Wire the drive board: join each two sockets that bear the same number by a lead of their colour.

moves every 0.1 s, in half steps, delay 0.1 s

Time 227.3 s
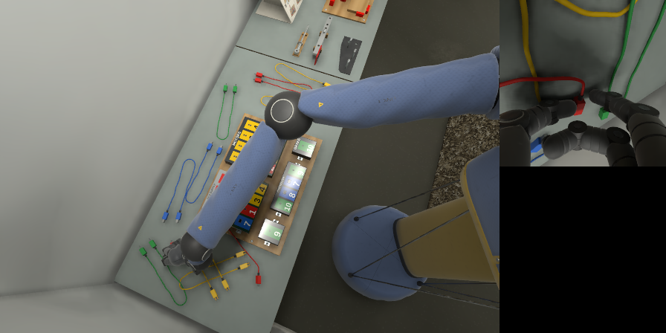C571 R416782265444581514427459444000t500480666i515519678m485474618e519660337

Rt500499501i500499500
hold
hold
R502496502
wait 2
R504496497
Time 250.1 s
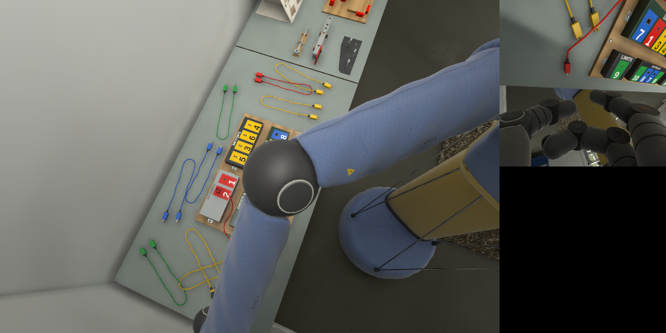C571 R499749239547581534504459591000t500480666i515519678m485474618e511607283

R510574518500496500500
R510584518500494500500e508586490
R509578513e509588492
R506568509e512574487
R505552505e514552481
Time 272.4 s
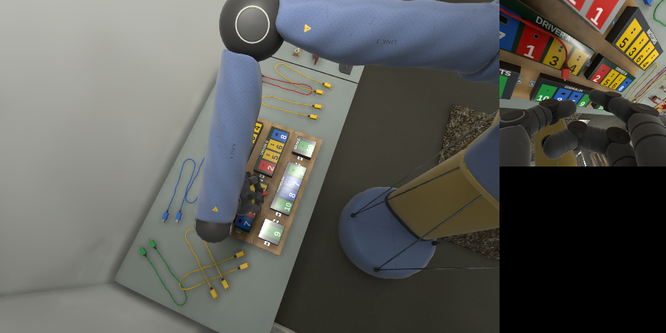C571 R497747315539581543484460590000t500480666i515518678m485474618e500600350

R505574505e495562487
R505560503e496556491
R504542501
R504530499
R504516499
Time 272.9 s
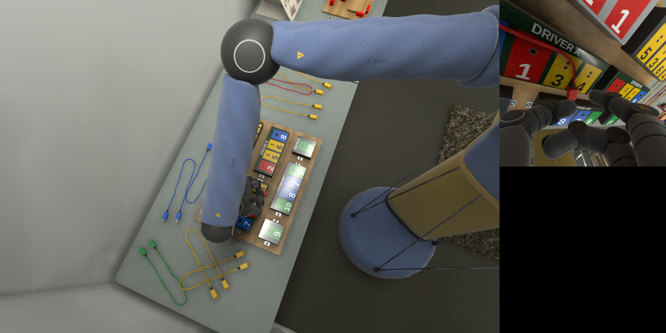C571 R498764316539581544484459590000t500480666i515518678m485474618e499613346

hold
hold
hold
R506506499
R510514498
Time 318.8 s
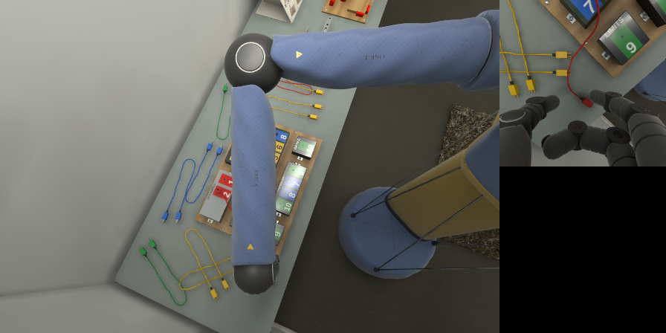C571 R499753247500600500595500532022t500452681i515519678m485474618e499621345

Rt500505500
Rt500505500
hold
hold
Rt500502499
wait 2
R502480500t500502499
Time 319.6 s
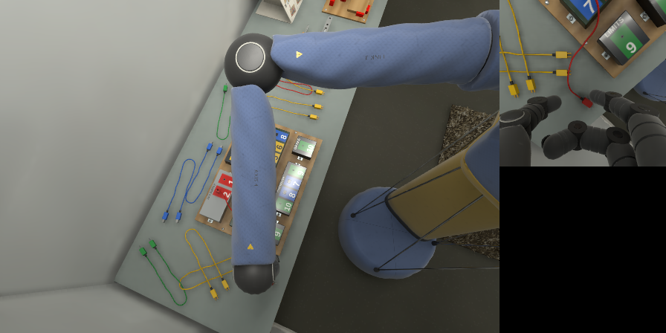C571 R499753247500600500595500532018t500456680i515519678m485474618e499621345

R502462500t500503499
R502446500
R504444499t500503499
R504460499t500503499
hold
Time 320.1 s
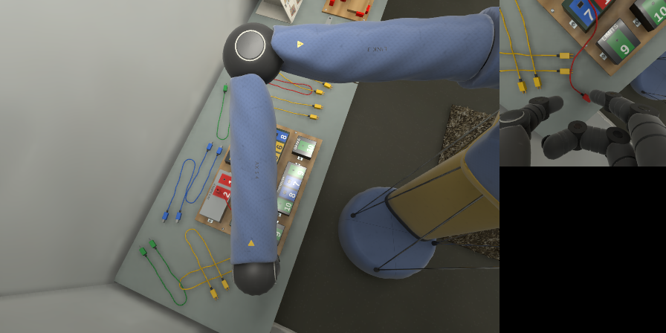C571 R499743247499600500595501532014t500460678i515519678m485474618e499617347

Rt500503499
hold
Rt500503499
B506504501
Rt500502499 B516510502
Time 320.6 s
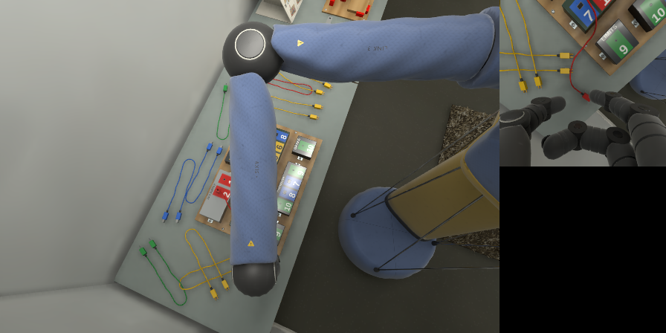C571 R498743247500600500595500532011t500463677i515519678m485474618e499616347

Rt500502499 B527516502
Rt500502499 B534520502
Rt500502499 B537522502
Rt500502499 B535522502
Rt500502499 B530518502
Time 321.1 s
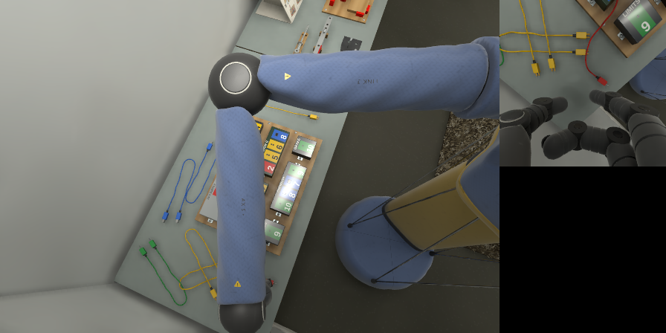C571 R492743228500600500595500533008t500466675i515519678m485474618e493616330

Rt500502499 B521513502
Rt500502499 B510506501
Rt500502499
Rt500502499
Rt500502499
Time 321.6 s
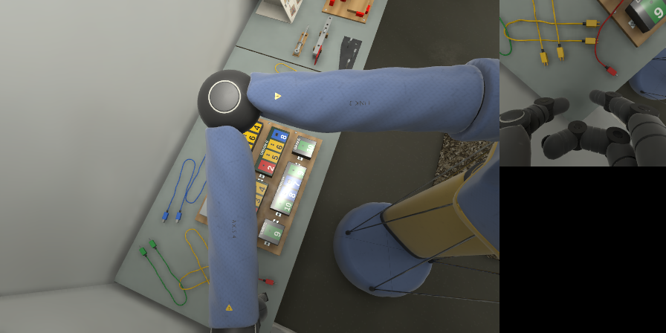C571 R490742221500600500594500533005t500469674i515519678m485474618e489616322

Rt500502499
Rt500502499
Rt500502499
Rt500502499
Rt500502499
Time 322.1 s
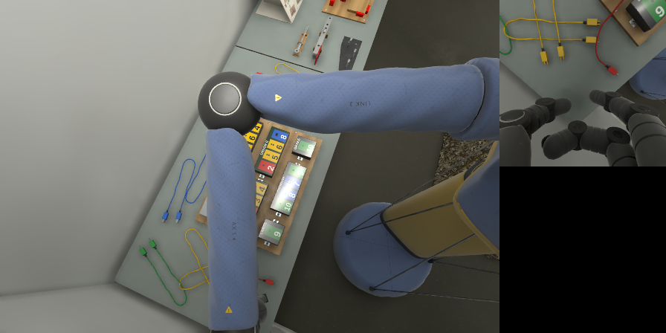C571 R489743220500600500594500533002t500472673i515519678m485474618e489616320

Rt500502499
Rt500502499
R509500506501492494500
R520508520502476481500t500501499
R527512531502464471500t500501499
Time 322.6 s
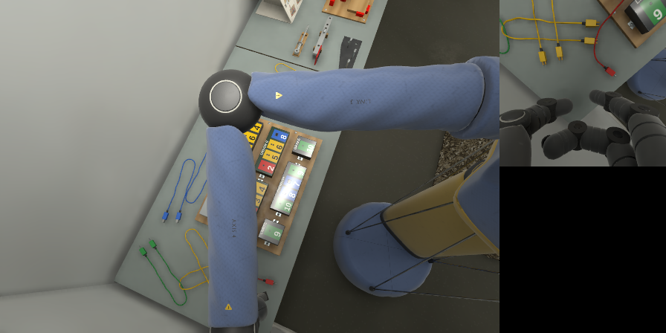C571 R490743222503600501593497537000t500474671i515519678m485474618e489616321

R527512533499460467500t500501499
R524510530497460466500t500501499
R524510528495460466500t500502499
R526512525493460465500t500502499e498498480
R526512527493462465500e498486468
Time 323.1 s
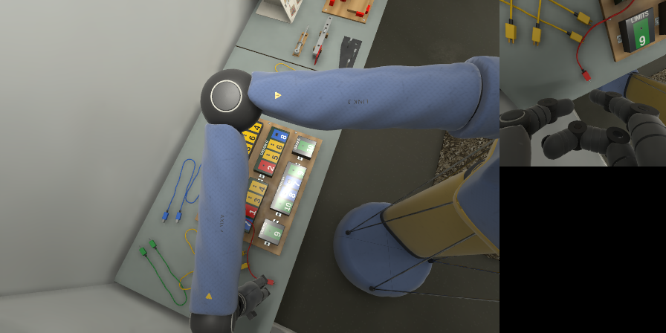C571 R497746230531595505570474567000t500476670i515519678m485474618e489619323

R524510530492468469500t500501499e497490474
R525510532493476477500t500501499
R521508524495486487500t500501499
Rt500501498
hold
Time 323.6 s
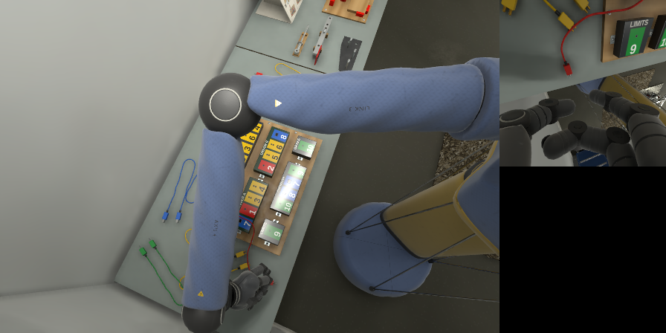C571 R503749237549587509546466582000t500478668i515519678m485474618e489617320

R504496499500500500500t500501499
hold
R504516499
R506548499500502500500
R508574500
R508586500500504500500
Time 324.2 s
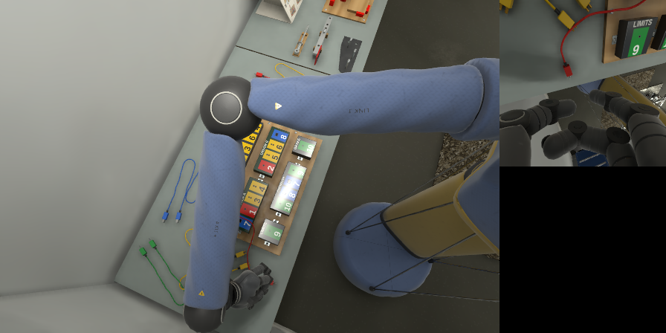C571 R503754237549587509547466581000t500479667i515519678m485474618e489620319

R506578499
R506566499
R504550499
R504538501
R502522500
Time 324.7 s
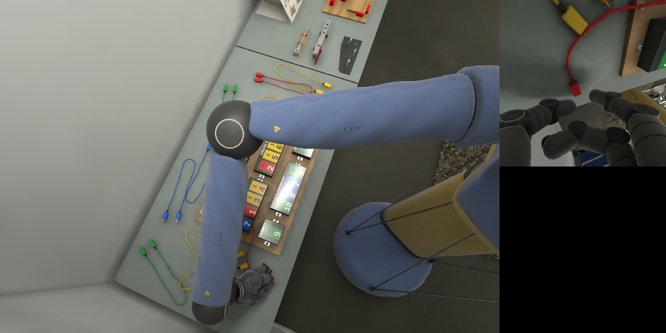C571 R504773237550586508548465581000t500479667i515519678m485474618e490632314

R504508501
hold
hold
hold
R504506497500502502500
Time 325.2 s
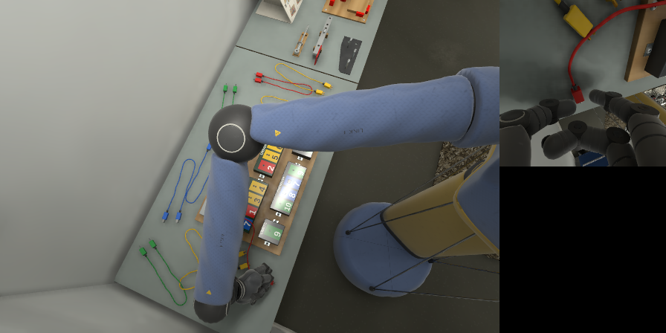C571 R504776237549587508548465581000t500479667i515519678m485474618e491634314

R505514495e502510487
R507518496500502500500e501512485
R507514496
R508510500
R506506501
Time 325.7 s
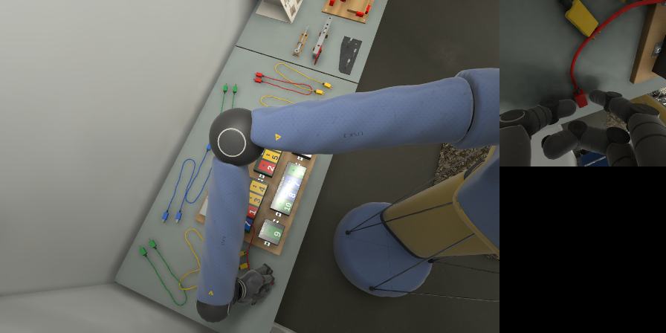C571 R505780236549587507549465580000t500479667i515519678m485474618e491636312

R505504503
R505502503
hold
hold
hold
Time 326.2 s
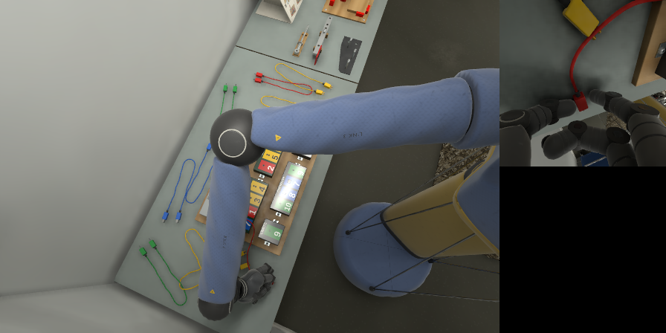C571 R505782237549587507549466580000t500479667i515518678m485474618e491637313

R502500500
Ri500500501
R502502502i500500501
R502504502
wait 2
R504500501
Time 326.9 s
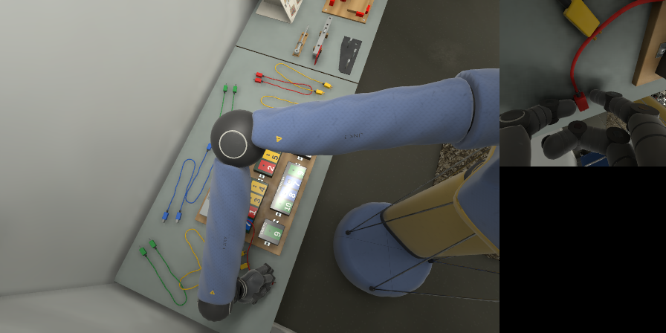C571 R505782237549587507549465580000t500479667i515519678m485474618e491637312

R504494501
hold
hold
hold
Rt500493501
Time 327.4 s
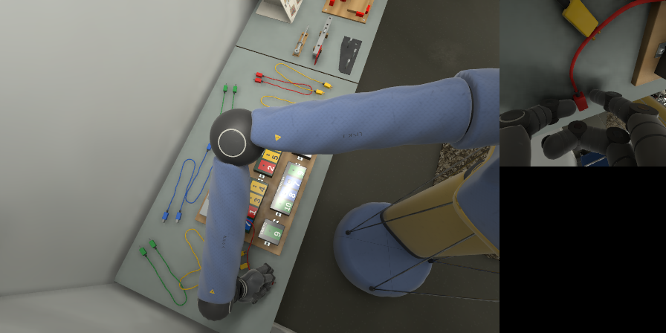C571 R505782237549587507549465580000t500479667i515519679m485474618e491637313

hold
Rt500493501
Rt500495501
Rt500497500
hold
Rt500497499
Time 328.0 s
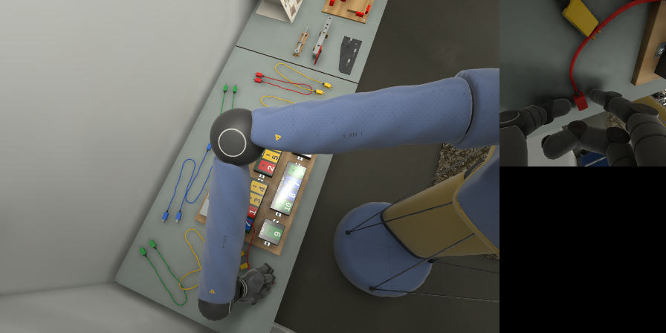C571 R505781237549587507549466580003t500471668i515519679m485474618e491637313

Rt500496499
Rt500495499
Rt500500499
Rt500503499
Rt500507498
R502496500t500504500
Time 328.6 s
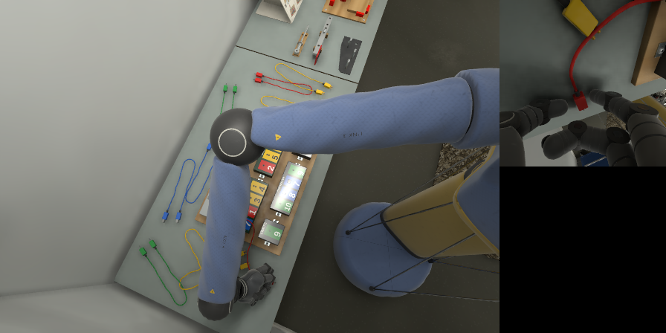C571 R505781237549587507549466580006t500468666i515519679m485474618e491637313

R502490500t500501501
R502482500t500498502
R504478501
R504480501
R502486500
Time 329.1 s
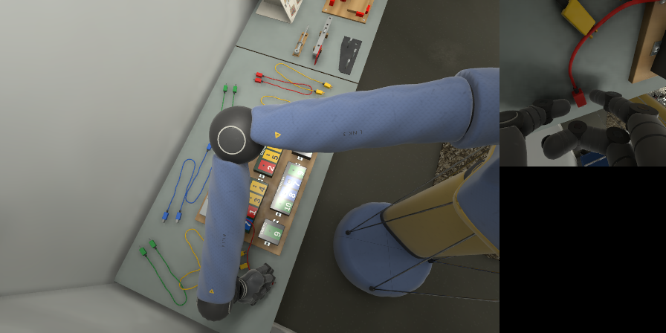C571 R505779237549587507549466580003t500471667i515519679m485474618e491635314

hold
hold
hold
Rt500501500
hold
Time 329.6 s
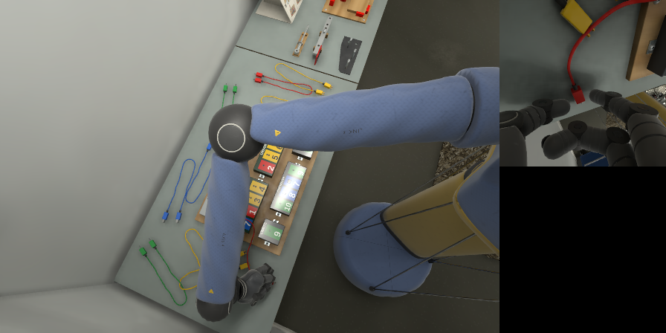C571 R505778237549587507549466580003t500471667i515519679m485474618e491635314

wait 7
R504484501
R504474501
R502466500
R504468499
R504478497
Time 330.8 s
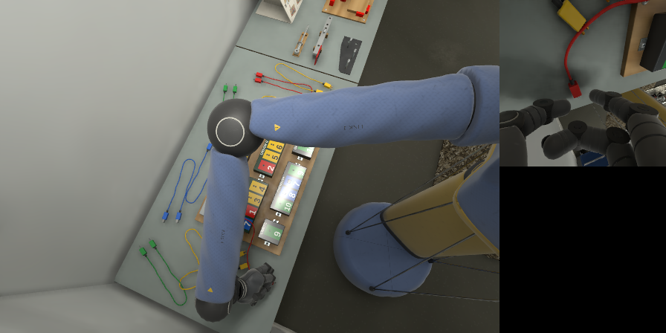C571 R505773237549587507549466580002t500472667i515519679m485474618e490632316

hold
hold
R502498502
hold
hold
hold
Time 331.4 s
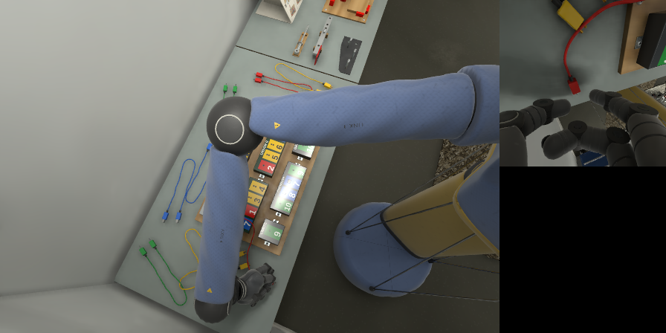C571 R505771237549587507549466580002t500472667i515519679m485474618e490631317

R502496502
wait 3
Rt500487504
hold
Rt500486504
Rt500486503
Rt500486502
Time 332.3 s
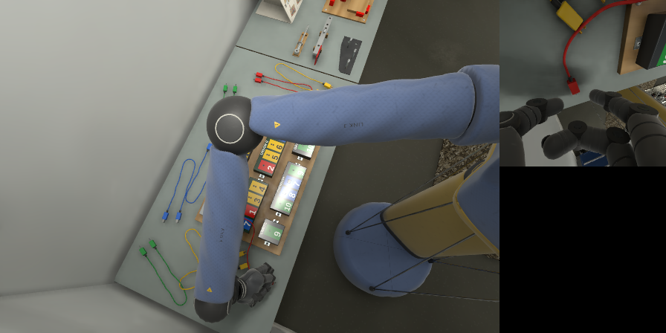C571 R505771237549587507549466580014t500460671i515519679m485474618e490631317

Rt500488501
Rt500491500
hold
Rt500498500
hold
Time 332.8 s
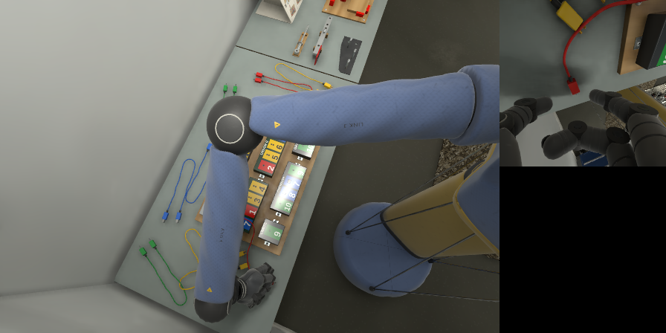C571 R505771237549587507549466580031t500443673i515519679m485474618e490631317

Rt500501500
Rt500501499
Rt500500499
Rt500500499
Rt500501500
Rt500501500
hold
Rt500503500
Rt500512501
hold
Rt500512500
Rt500508500
hold
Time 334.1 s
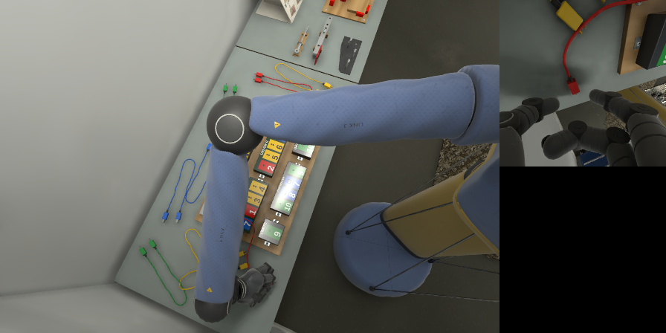C571 R505771237549587507549466580019t500456673i515519679m485474618e490631317

Rt500504499
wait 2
Rt500502499
Rt500502499
Rt500502499
Rt500502499
Rt500502499
Rt500502499
Rt500502499
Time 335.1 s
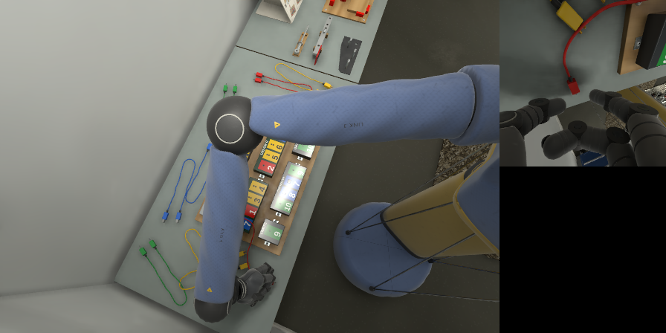C571 R505771237549587507549466580009t500466670i515519679m485474618e490631317

Rt500502499
Rt500502499
Rt500493500
Rt500511498
Rt500511498i500500499
Rt500511498
Rt500507499
hold
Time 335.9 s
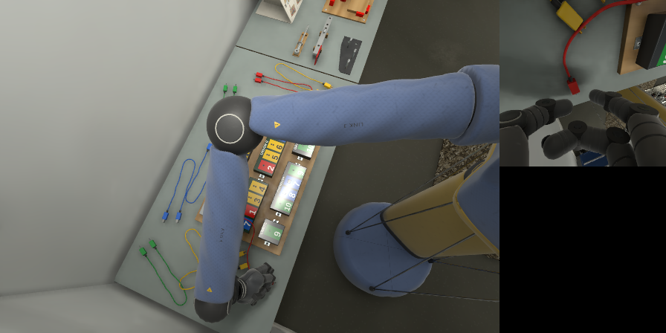C571 R505771237549587507549466580000t500476667i515519678m485474618e490631317

hold
hold
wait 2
R498508498498494502500
R494518499495486505500
R493520497495484505500
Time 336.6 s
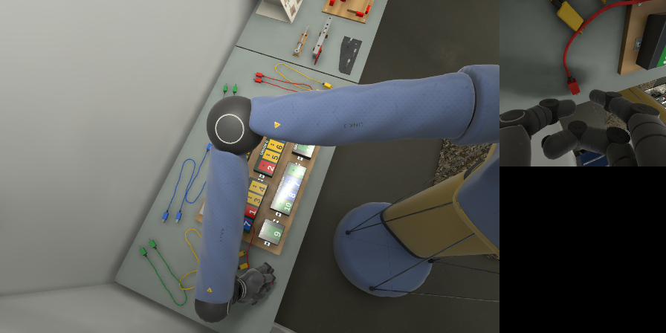C571 R505772237549587507548466581000t500479667i515519678m485474618e490631316

R493514497497488505500
R498508498498492502500
hold
hold
hold
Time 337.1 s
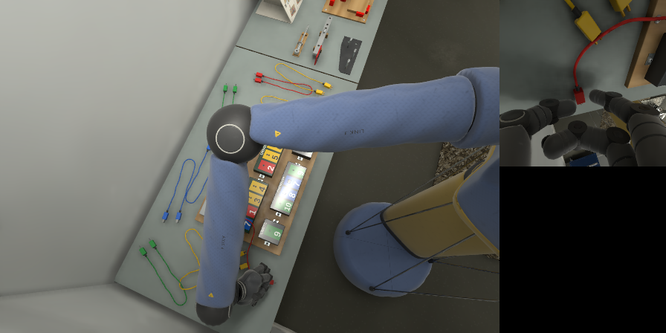C571 R503776237546588510541469586000t500479667i515519678m485474618e490632313

R508506498
R512516500498500500500
R514520499
R510516500
R506512501
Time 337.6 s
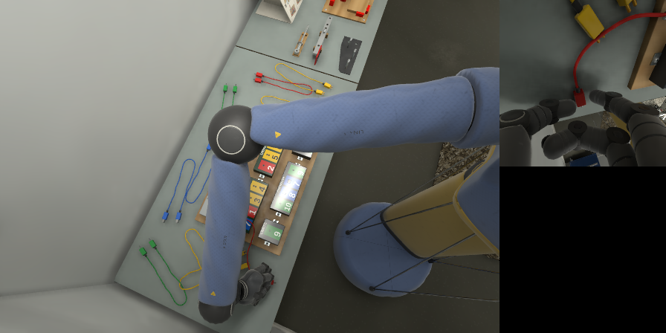C571 R505779237546588509541470586000t500479667i515519678m485474618e491634313

R505508503
R505504503
hold
R502498502
Ri500500501
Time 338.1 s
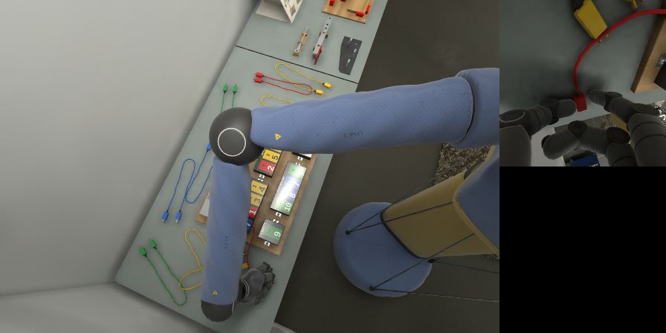C571 R505782238546588509541470586000t500479667i515518678m485474618e491636313

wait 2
Ri500500501
hold
R504502501i500501501
R504504501
R504506499i500502500
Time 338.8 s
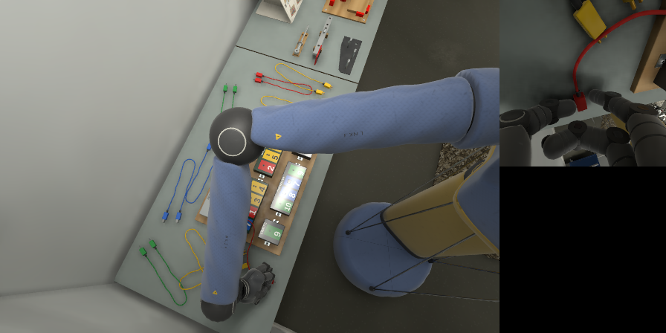C571 R505781238546588509541470586000t500479667i515518678m485474618e491636313

hold
R504506501i500502500
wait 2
R502500502
R502496502
R504494501
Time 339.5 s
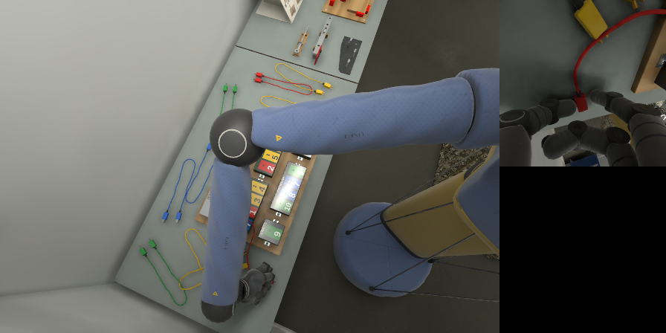C571 R505782238546588509541470586000t500479667i515519677m485474618e491636312

R504496501
hold
hold
hold
hold
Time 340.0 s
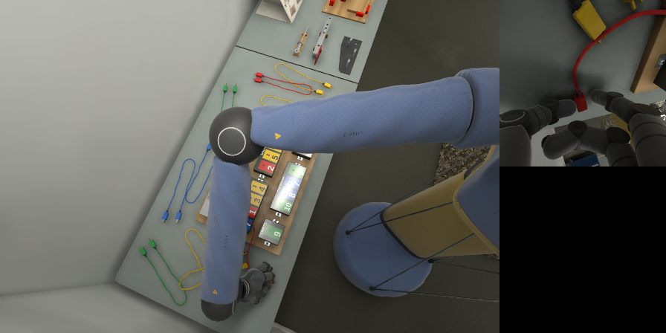C571 R505782238546588509541470586000t500479667i515520678m485474618e491636313

hold
R502496498
hold
hold
hold
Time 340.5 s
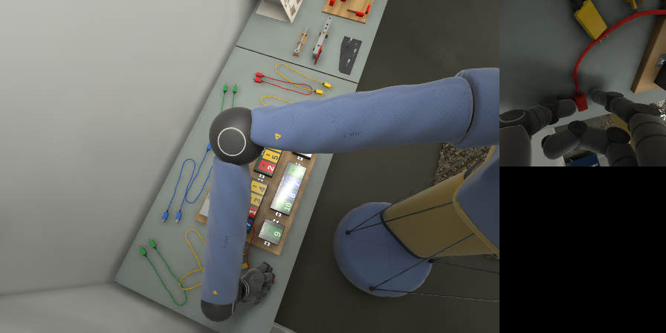C571 R505781238546588509541470586000t500479667i515520678m485474618e491636313

R504500501506500499500e500500471
R504500501514500497500
hold
R504498499
hold
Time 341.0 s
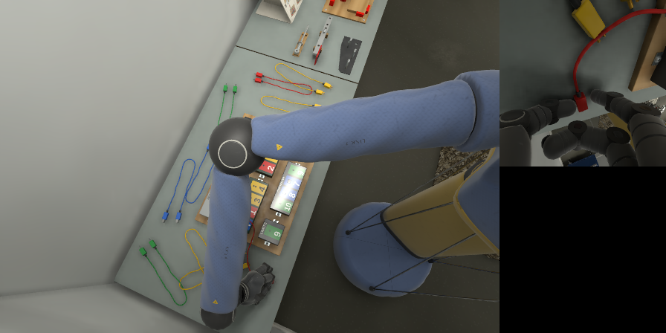C571 R505782238547587514541465584000t500479667i515520678m485474618e491635307

hold
hold
hold
hold
Ri500491497
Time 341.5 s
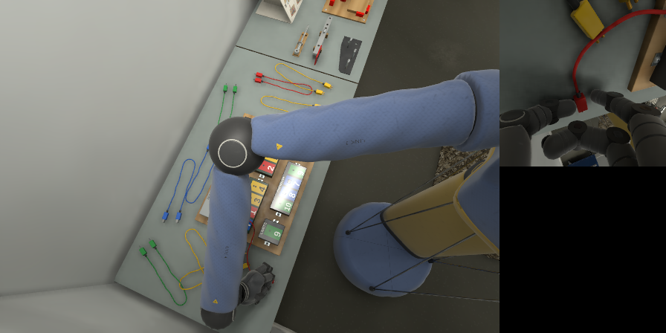C571 R505782238547587514541465584000t500479667i515520678m485474618e491635307

hold
Ri500491497
Ri500491496
Ri500491496
Rt500500499i500491496
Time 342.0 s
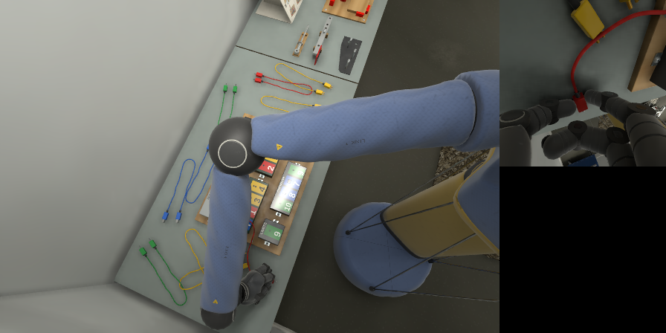C571 R505782238547587514541465584000t500479667i515511675m485474618e491635307

Rt500500499i500491496
Rt500500499
Rt500501499i500492496
Rt500502499i500492496
Rt500504498i500492496
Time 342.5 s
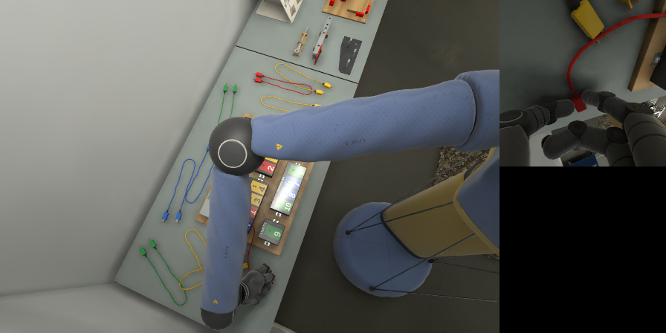C571 R505782238547587514541465584000t500477667i515507673m485474618e491635307

hold
hold
R504488499
R504476499
R502462500
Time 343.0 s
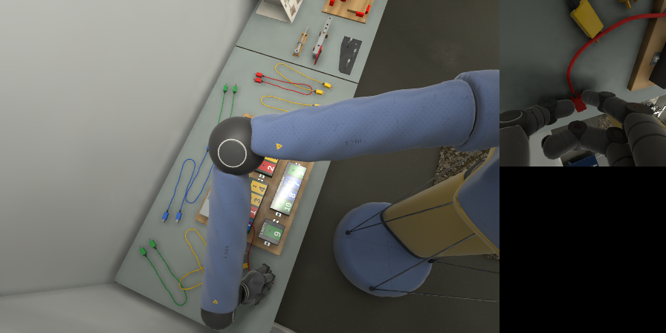C571 R505781238547587514541465584000t500477666i515507673m485474618e491635307

R504454501
R504450499
R502452500
R502468500
R502486500502500500500
